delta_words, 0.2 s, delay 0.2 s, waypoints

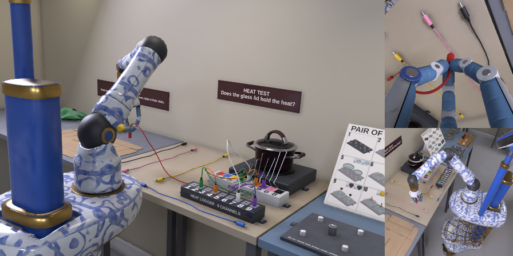R -238 425 1644, 8 99 -8, 24 6 97, 2, tips 0 -9 147, 9 5 147, -8 4 147. Base. Camera 590, 1 24 97, 100 -4 0

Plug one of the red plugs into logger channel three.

R right 12 up 8 near 9 ccw 5 tipleft 1 close 2t500502499i490495495m507499497 B500500500
